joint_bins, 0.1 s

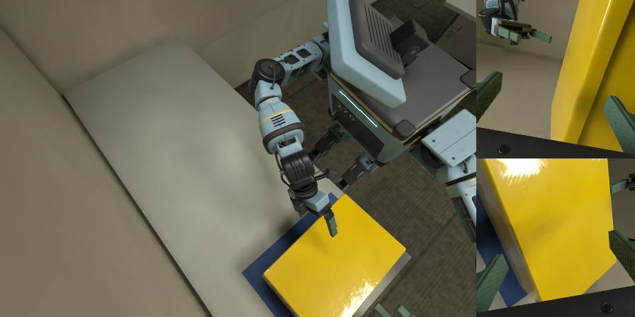R joints 127 -2 -93 72 118 -55 -118, 481 209 257, -7 62 -78, -10 77 62, 109. L joints 89 75 -84 53 1 105 -21, 446 500 196, 12 -99 -1, -1 0 -100, 110. Torso joints 416. Base. Camera 785 238 1022, -26 -38 -89, -84 54 1

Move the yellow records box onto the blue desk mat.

done
